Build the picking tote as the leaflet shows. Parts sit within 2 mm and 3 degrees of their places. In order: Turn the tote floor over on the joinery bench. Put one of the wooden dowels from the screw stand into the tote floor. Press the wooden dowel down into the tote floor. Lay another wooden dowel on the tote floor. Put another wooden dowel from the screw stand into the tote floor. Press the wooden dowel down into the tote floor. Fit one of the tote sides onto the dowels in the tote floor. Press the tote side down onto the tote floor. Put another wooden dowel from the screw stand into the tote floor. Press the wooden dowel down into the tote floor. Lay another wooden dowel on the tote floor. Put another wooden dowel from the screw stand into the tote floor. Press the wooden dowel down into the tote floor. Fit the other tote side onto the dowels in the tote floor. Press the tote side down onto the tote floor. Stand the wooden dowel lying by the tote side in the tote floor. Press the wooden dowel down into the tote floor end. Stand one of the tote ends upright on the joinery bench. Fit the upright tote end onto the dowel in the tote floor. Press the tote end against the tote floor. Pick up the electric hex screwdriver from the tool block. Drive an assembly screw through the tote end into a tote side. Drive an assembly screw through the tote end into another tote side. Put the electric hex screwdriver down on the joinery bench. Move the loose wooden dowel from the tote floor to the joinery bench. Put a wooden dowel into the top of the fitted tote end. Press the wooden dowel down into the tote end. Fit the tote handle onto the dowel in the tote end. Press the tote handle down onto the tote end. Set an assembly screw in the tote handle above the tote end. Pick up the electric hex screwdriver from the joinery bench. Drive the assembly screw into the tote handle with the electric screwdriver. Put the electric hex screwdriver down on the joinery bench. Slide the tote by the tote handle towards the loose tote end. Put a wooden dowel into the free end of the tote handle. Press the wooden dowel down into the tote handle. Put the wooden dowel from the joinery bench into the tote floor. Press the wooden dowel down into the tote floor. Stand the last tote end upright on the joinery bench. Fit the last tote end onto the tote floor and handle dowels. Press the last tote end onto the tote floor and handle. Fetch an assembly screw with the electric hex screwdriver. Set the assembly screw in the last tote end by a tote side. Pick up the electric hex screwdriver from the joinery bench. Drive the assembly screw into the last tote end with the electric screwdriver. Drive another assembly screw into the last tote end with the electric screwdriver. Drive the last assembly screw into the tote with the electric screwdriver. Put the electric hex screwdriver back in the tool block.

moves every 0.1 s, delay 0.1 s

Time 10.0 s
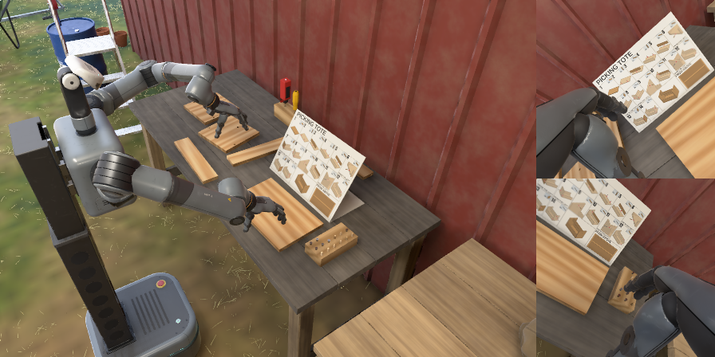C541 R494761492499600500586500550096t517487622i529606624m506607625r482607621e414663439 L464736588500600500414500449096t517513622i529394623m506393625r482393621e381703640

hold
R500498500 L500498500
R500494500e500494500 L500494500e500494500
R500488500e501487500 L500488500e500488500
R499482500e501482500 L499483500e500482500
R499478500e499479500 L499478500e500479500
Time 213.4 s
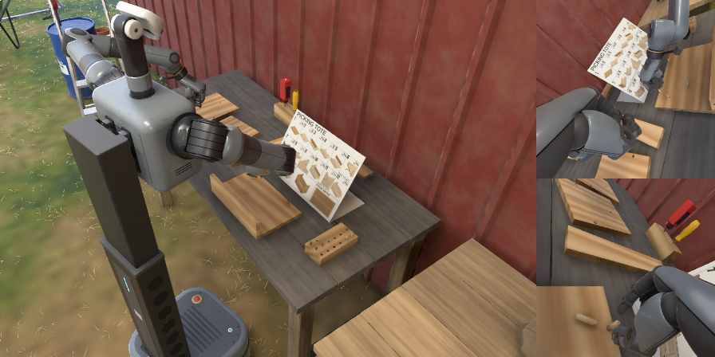C541 R490804610502600503512496599008t517529623i525563625m506544575r487540567e509710511 L423743646501600500401500514000t538437602i525458565m506459565r487462559e334657606

R498498510500496502500
R499502507500497502500
R500506502
R500508500
R500508499
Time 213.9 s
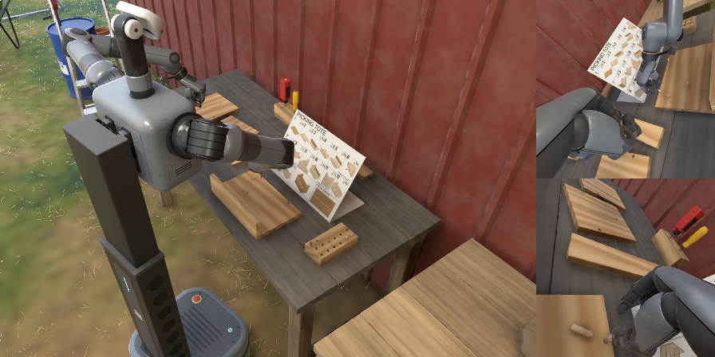C541 R489804613499600502506498600008t517529623i525563625m506544575r487540567e508708515 L423743646501600500401500514000t538437602i525458565m506459565r487462559e334657606

R500510499
R500512500
R501513500
R501513499t501500501
R501512499
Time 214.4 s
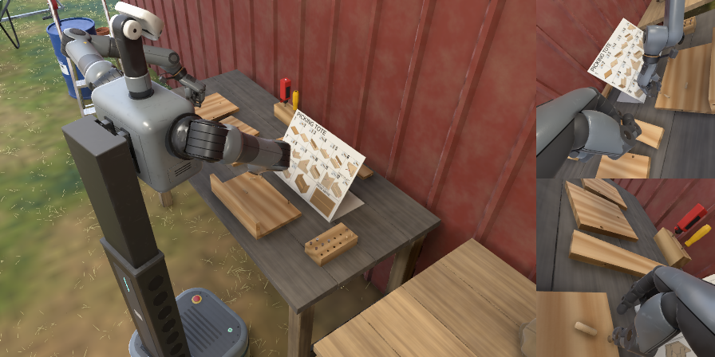C541 R489807613499600502506498600008t516529623i525563625m506544575r487540567e506710515 L423743645501600501401501514000t538437602i525458565m506459565r487462559e334657606

hold
hold
R501501500t502499502e503499499
R502491500t502498502
R501480501
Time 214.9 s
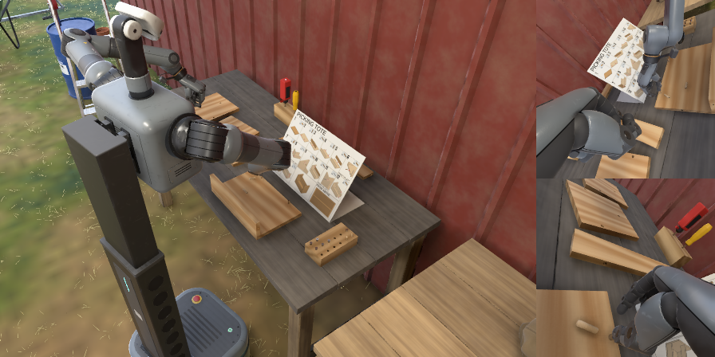C541 R489806613499600502506498600007t517530624i525563625m506544575r487540567e506709516 L423743646501600501401500514000t538437602i525458565m506459565r487462559e334657606

R500473500t500500499
R500480499t499501499
hold
L500500500
hold
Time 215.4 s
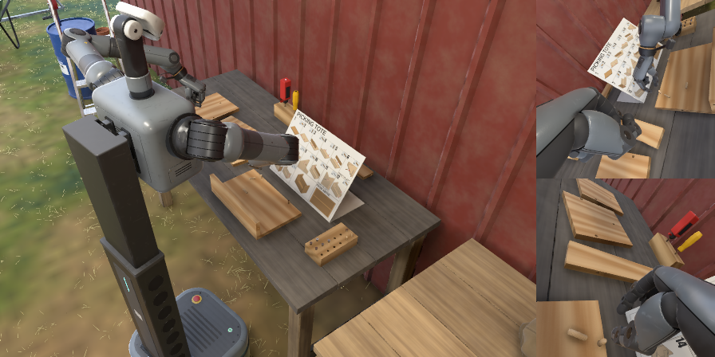C541 R489798613499600503506498600007t517530624i525563625m506544575r487540567e512704515 L423743646501600501401501514000t538437602i525458565m506459565r487462559e334657606

hold
hold
R502499479
R504498459
R506498452e523497460
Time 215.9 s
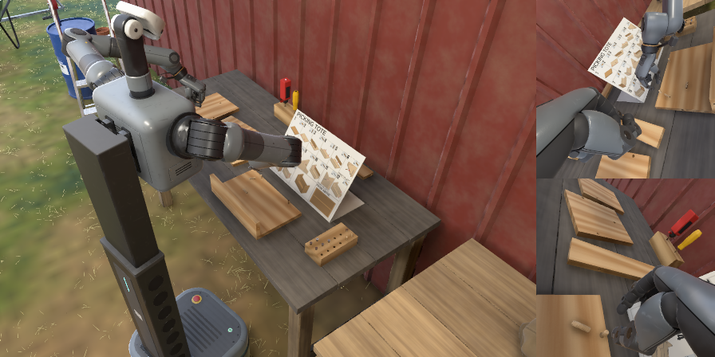C541 R489798607499600502506498600007t517530624i525563625m506544575r487540567e514704512 L423743646501600500401501514000t538437602i525458565m506459565r487462559e334657606

R506498452
R506499453
R505499454
R505499454
R505499453
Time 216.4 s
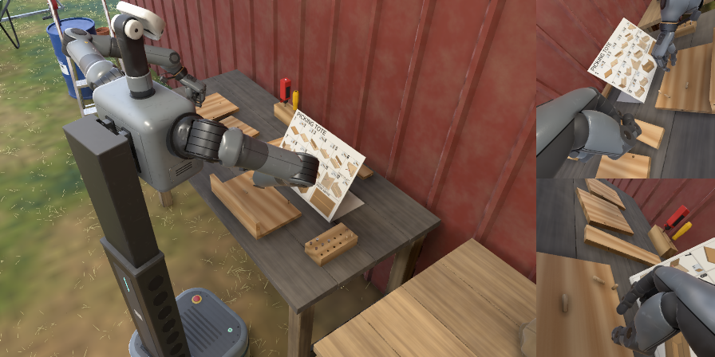C541 R493797582499600503506497600007t517530624i525563625m506544575r487540567e524702489 L424743646501600500401501514000t538437602i525458565m506459565r487462559e334657606

R505499452e506491461
R505499454
R506499454
R505499457
R503499473
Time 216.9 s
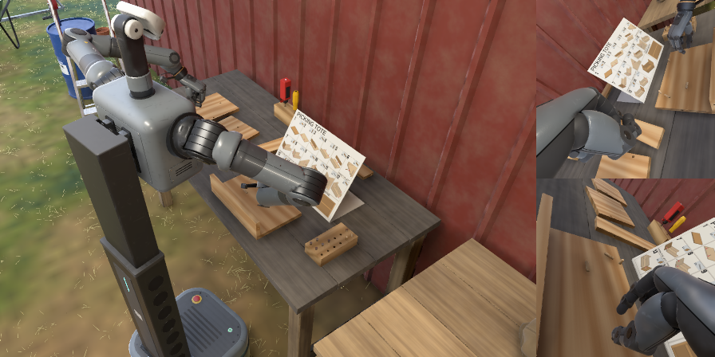C541 R496796556499600503506497600007t517530624i525563625m506544575r487540567e527698466 L424743646501600500401500514000t538437602i525457565m506459565r487462559e334657606

R500500491
hold
R500501501
hold
R500500500500500499500
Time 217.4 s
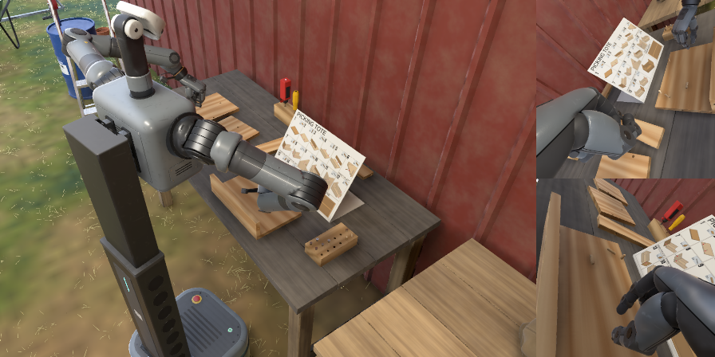C541 R496796552499600502506498600007t517530624i525563625m506544575r487540567e526697459 L424743646501600500401500514000t538437602i525458565m506459565r487462559e334657606

B502500495
B508500482
R501500500 B517499463
L504501502 B524499447
R505502501 L507502502 B527498440
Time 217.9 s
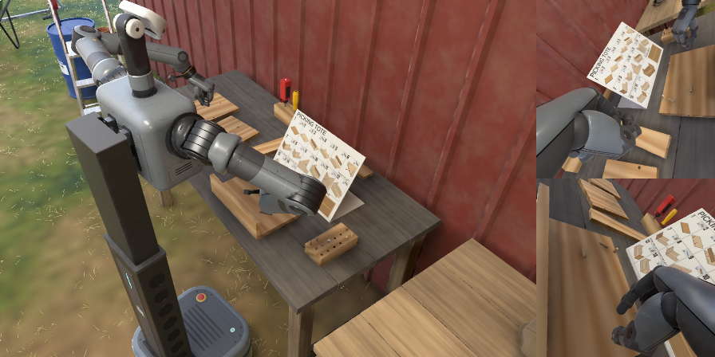C541 R503795548501600503513497599007t517530624i525563625m506544575r487540567e526697456 L437743647501600501402501521000t538437602i525458565m506459565r487462559e342657612

R504502500 B527498441
B524499448
B518499462
B510500480
R496498500 L495499500
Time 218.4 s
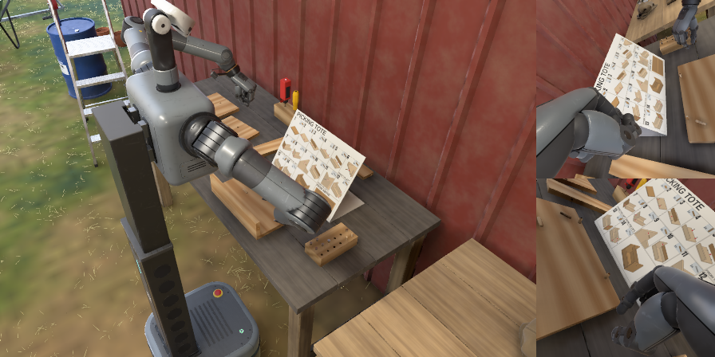C541 R522796537500600503532498595007t517530624i525563625m506544575r487540567e525697441 L476743647500600500408500539000t538437602i525458565m506459565r487462559e377657632

hold
R498499501 L497499500
hold
hold
hold
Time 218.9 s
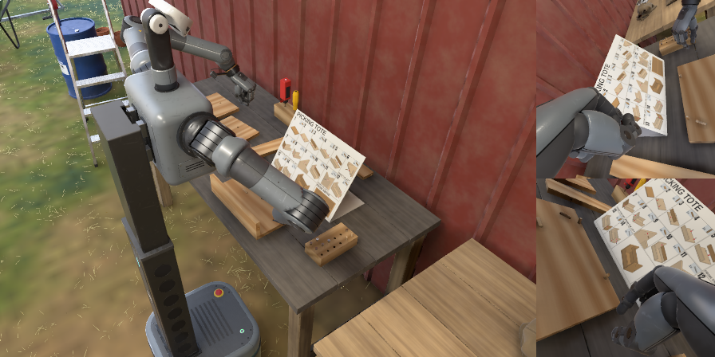C541 R521796538500600503532497595007t517530624i525563625m506544575r487540567e525697441 L475743648501600500408500539000t538437602i525458565m506459565r487462559e378657633

hold
hold
hold
Lt499500502i500503503m500501501
Lt499513512i499505524m500502512r500502505
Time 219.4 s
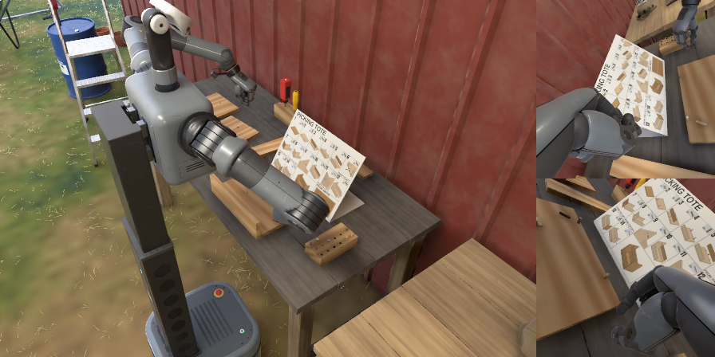C541 R521796538500600503532497595007t517530624i525563625m506544575r487540567e525697441 L475743648501600500408500539000t538437602i525458565m506459565r487462559e379657633

Lt496538522i500487551m500489540r501501528
Lt486557519i503449557m500458555r499479554
Lt484555507i505438539m500435544r496443554
Lt485540498i504452507m500445519r494432532
Lt490521495i502476496m500470502r496457508
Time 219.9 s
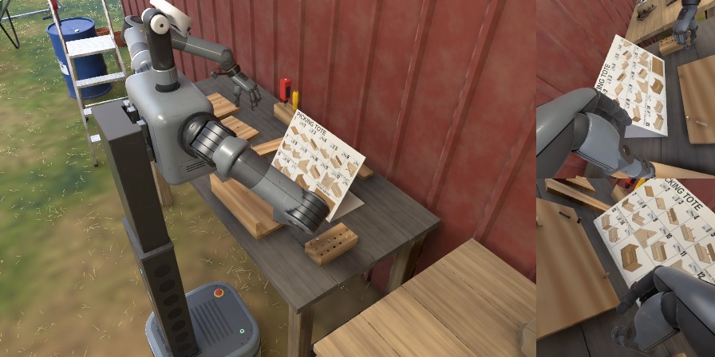C541 R521796537500600503532497595007t517530624i525563625m506544575r487540567e525697441 L475743648501600500408500539072t525499626i528409627m506412625r485428621e379657633

Lm500489499r498481498
L499500500r499491498
hold
hold
hold
hold
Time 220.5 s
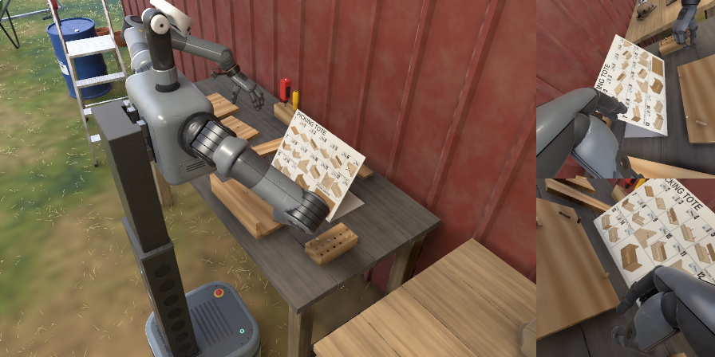C541 R521796537500600503532497595007t517530624i525563625m506544575r487540567e525697441 L475743648501600500408500539096t517513622i529394624m506393625r482393621e379657633

hold
hold
hold
hold
hold
L501500500
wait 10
L500507501500492500500t500499501i500501501m500502500r500501500
L501514502500484500500
L501516502500481500500r500501500
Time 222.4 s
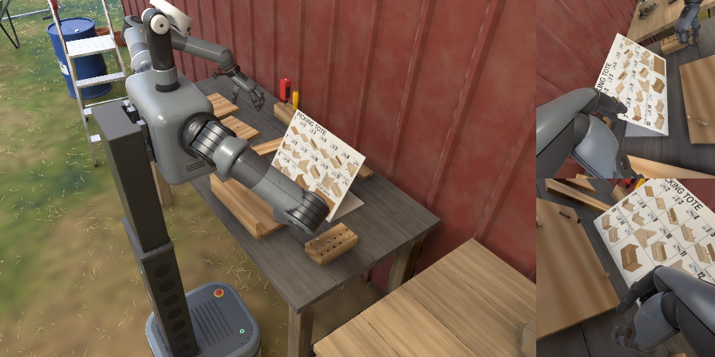C541 R521796537500600503532497595007t517530624i525563625m506544575r487540567e525697441 L475744648500600500406500535096t517513622i529395624m506393625r482393621e378657633

L501515503501481500500
L500516503501480500500
L501516502500480500500
L502516502500481499500
L501516502500481499500
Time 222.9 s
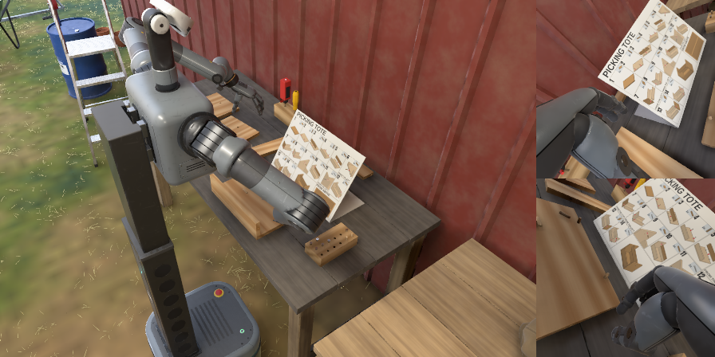C541 R521796537500600503532497595007t517530624i525563625m506544575r487540567e525697441 L476753649500600500400500499096t517512622i529396624m506394625r482394621e377659633

L501516503500481499500
L501516503501481500500
L501516503501480500500
R500500500 L501515503501480500500
L501515503500481499500
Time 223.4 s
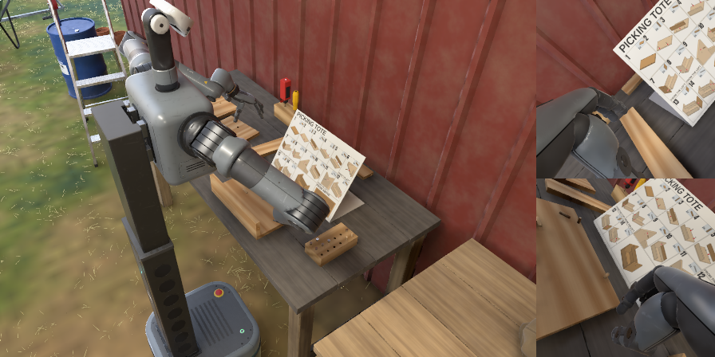C541 R521796537500600503532497595007t517530624i525563625m506544575r487540567e525697441 L476762650500600500407500464096t517512622i529396624m506394625r482394621e374673632

L502516503500481499500
L501516502500481500500
L501516502500481500500
L502516502501482500500
L502516501501482500500
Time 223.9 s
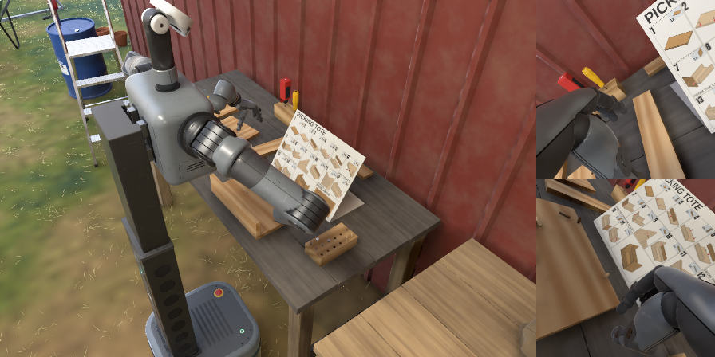C541 R521796537500600503532497595007t517530624i525563625m506544575r487540567e525697441 L477771652501600500426500432096t517512622i529396624m506394625r482394621e374690628

L502516502500481500500
L502516502500481500500
L501516502500481501500
L501516502500482501500
L502515502500482500500
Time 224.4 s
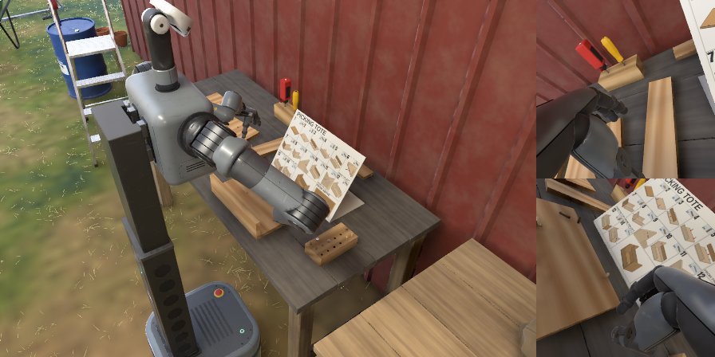C541 R521796537500600503532497595007t517530624i525563625m506544575r487540567e525697441 L478779653500600500455500411096t517512622i529396624m506394625r482394621e379706623

L502515502501481500500
L501516502501481500500e517518492
L501515502500481500500
L501516502500481500500
L502515503500482500500
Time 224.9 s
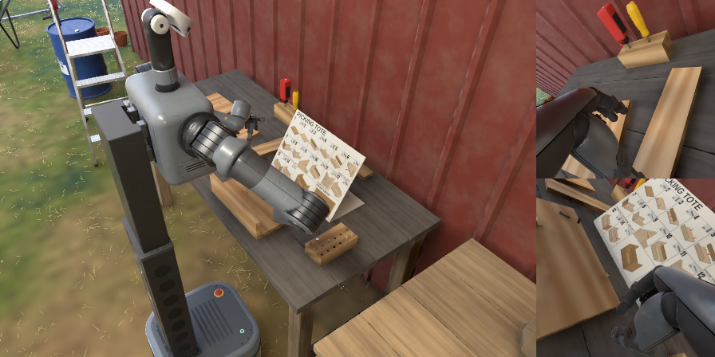C541 R521796537500600503532497595007t517530624i525563625m506544575r487540567e525697441 L478788655500600500490500401096t517512622i529396624m506394625r482394621e388717618

L501516502500482500500
L501515502500481500500
L501516502500481501500
L502515503501481500500
L501515503501481500500
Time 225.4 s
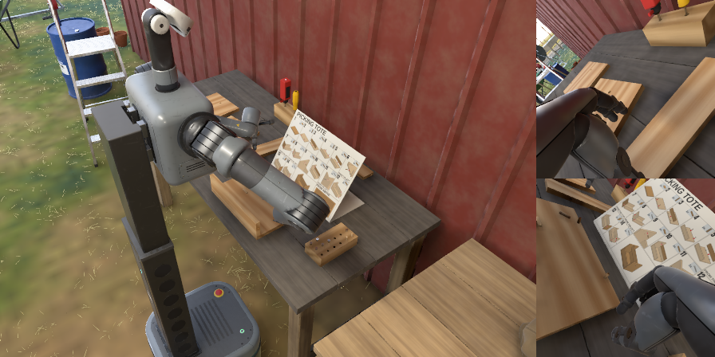C541 R521796537500600503532497595007t517530624i525563625m506544575r487540567e525697441 L479797656500600499526499403096t517512622i529396624m506394625r482394621e400725612

L501514502500483500500e523505494
L501509501500490500500
hold
hold
L499499500500500500500
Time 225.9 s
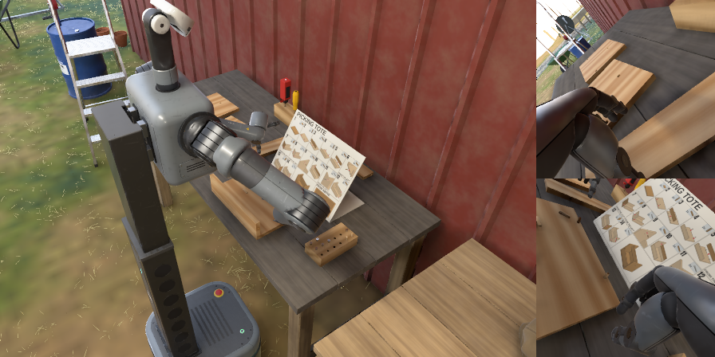C541 R521796537500600503532497595007t517530624i525563625m506544575r487540567e525697441 L479803657500600500548500412096t517512622i529396624m506394625r482394621e409728609

hold
hold
hold
hold
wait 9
L501510500
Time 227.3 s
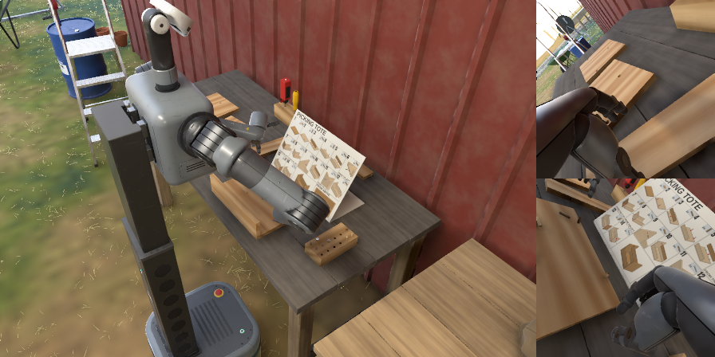C541 R521796537500600503532497595007t517530624i525563625m506544575r487540567e525697441 L479803657500600500548500412096t517512622i529396624m506394625r482394621e409728609

L502520501
L501521500
L501518500500500499500
L500515500
L500513500
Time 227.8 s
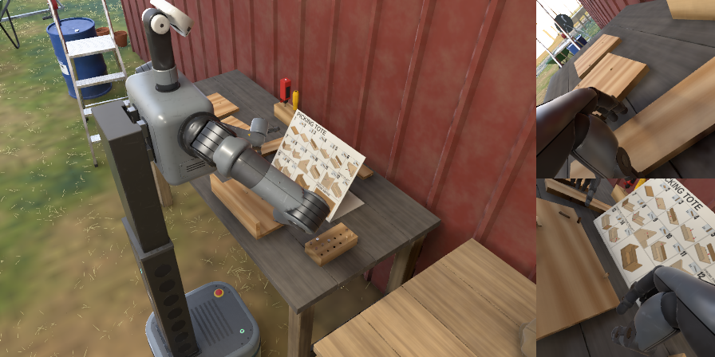C541 R521796537500600503532497595007t517530624i525563625m506544575r487540567e525697441 L480812657501600500548499412096t517512622i529396624m506394625r482394621e413729607

L499507500
L500502500
L499500500
Lt500492502i499506501m500502500r500503500
Lt500490502i499508501m500504500r500505500
L500500500t500492501m500504500r500505500
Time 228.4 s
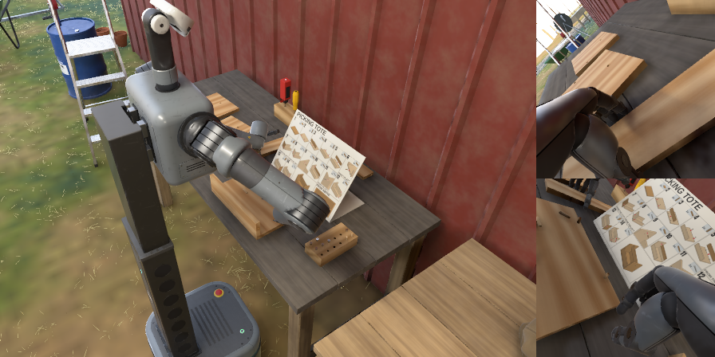C541 R521796537500600503532497595007t517530624i525563625m506544575r487540567e525697441 L479815657501600500548499412094t517508623i529399625m506396625r482396621e414730606

L501500500t500495500i500505500m500504500r500505500
Li500504500m500504500r500505500
Lt500497500i500504500m500504500r500505500
Lt500496500i500504500m500504500r500505500
Lt500496500i500501500m500505500r500505500
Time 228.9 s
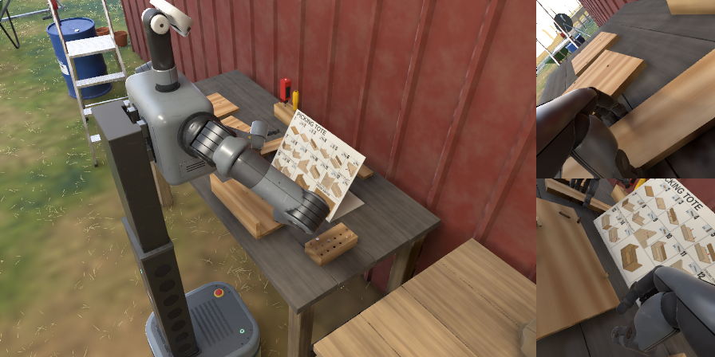C541 R521796537500600503532497595007t517530624i525563625m506544575r487540567e525697441 L480815657501600500548499412080t517500624i528407625m506402625r483404621e414730606

Lt499496500i500499500m500505500r500505500
Lt499501500m500505500r500505500
Lm500505500r500501500
Lm500505500
Lt500501500m500501500
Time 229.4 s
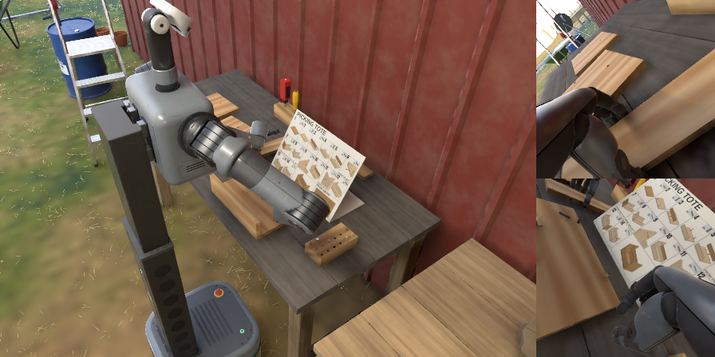C541 R521796537500600503532497595007t517530624i525563625m506544575r487540567e525697441 L480815657501600500548499412075t517499624i528407625m506409625r483409621e414730606

Lt501479500i499512501m500505500r500503500
Lt503456494i498524500m500511499r500506500
Lt505441484i497533496m500518497r501509500
Lm500519497r501510500
L499500500t505443483i497534495m500521496
L499499500
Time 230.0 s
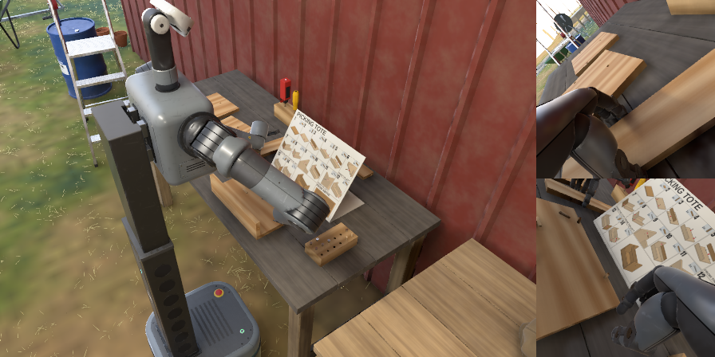C541 R521796537500600503532497595007t517530624i525563625m506544575r487540567e525697441 L480815657501600500548499412068t516494624i527410625m506410625r484410621e414730606

L499494500
L500488500
L500483500
L500479500
L500472500e489495508
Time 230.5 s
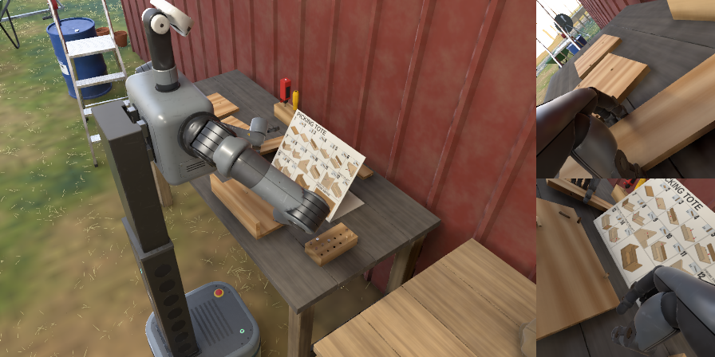C541 R521796538500600503532498595007t517530624i525563625m506544575r487540567e525697441 L479809657501600500548499412068t516495624i527410625m506410625r484410621e412729607

L500469500e489494509
L500479500
hold
Lt507443483m500520497
hold
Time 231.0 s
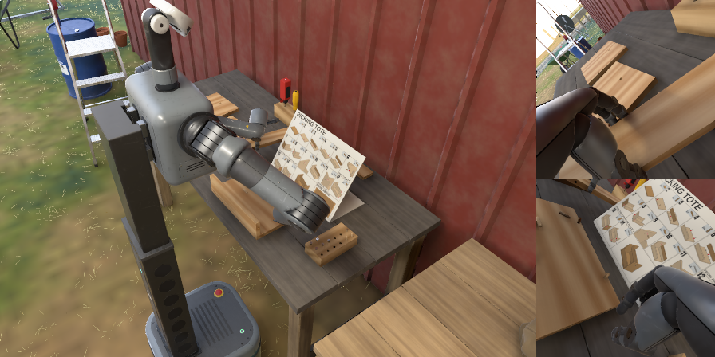C541 R521796538500600503532497595007t517530624i525563625m506544575r487540567e525697441 L479800657501600500548499412068t516495624i527411625m506410625r484410621e408728609

L498499500
L484496498
L468494496
L460493495
L460493495
